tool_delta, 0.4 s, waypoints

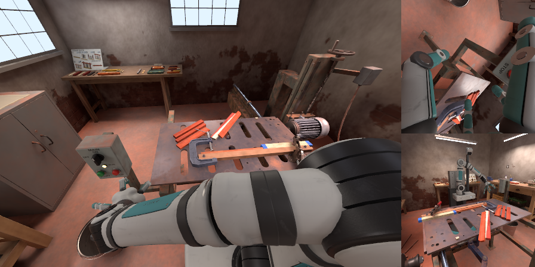R -260 530 250, -29 74 60, 17 -58 80, 113, tips 0 -68 147, 113 -36 129, 36 50 147, -37 51 147, -113 -37 129. Base. Head -7 40. Camera 630, 0 64 77, 100 0 0

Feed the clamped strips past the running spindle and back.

R421569519500485529469t500513500i500500500m489485500r511485500l500500500 B500500500 E502498
